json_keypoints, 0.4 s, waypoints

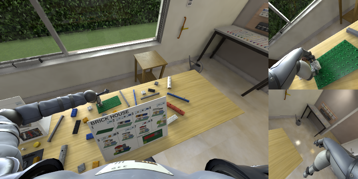R 477 -697 487, 0 0 -100, 69 -72 0, 96, tips 15 -12 123, 21 106 124, 4 106 125, -13 107 122, -28 104 102. L 512 280 33, -12 -7 -99, -88 -45 14, 25, tips 15 -26 124, 24 -66 125, 6 -66 125, -10 -43 56, -22 -42 51. Base. Head 0 52. Camera 126 0 697, 62 0 -78, 0 -100 0
{"right": {"points": [477.2, -696.8, 606.7, 436.9, -655.6, 486.5, 517.3, -739.2, 486.9], "thumb": [15.0, -12.0, 123.1], "index": [21.1, 105.7, 124.2], "middle": [4.0, 106.2, 125.3], "ring": [-12.5, 106.7, 121.6], "little": [-28.1, 104.4, 102.2]}, "left": {"points": [526.3, 288.1, 152.3, 491.7, 269.6, 36.6, 531.5, 289.8, 30.3], "thumb": [15.4, -26.3, 124.1], "index": [23.6, -66.4, 125.2], "middle": [5.9, -66.3, 124.7], "ring": [-9.8, -43.2, 56.0], "little": [-22.0, -41.9, 50.6]}, "base": [0.0, 0.0, 0.000], "head": [0.001, 0.900]}

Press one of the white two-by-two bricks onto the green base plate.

{"right": {"points": [477.0, -697.4, 606.4, 436.8, -656.1, 486.3, 517.2, -739.8, 486.6]}, "left": {"points": [518.0, 284.8, 149.4, 494.2, 271.9, 31.6, 520.5, 285.2, 28.5], "thumb": [19.4, -67.3, 105.1], "index": [20.8, -45.0, 117.2], "middle": [5.3, -47.8, 116.1], "ring": [-10.0, -42.6, 55.8], "little": [-21.6, -41.9, 50.5]}}
